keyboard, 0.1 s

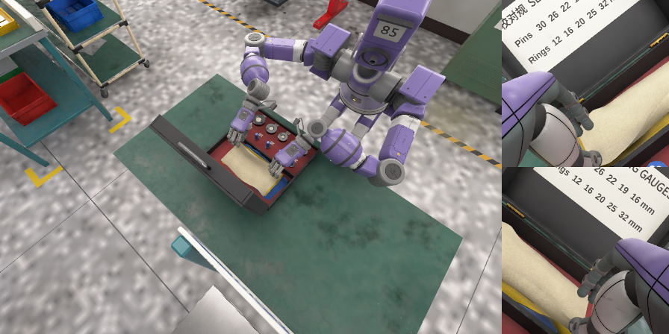R -51 855 549, -18 94 -28, -51 -34 -79, 26, tips 15 26 124, 21 67 125, 4 67 125, -13 68 122. L 94 855 418, -26 94 -21, 73 34 60, 26, tips 15 -26 124, 21 -67 125, 4 -67 125, -13 -68 122. Base. Camera 919, -1 89 45, 100 1 0

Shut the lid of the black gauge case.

R> r14 L> r10 i1 l1
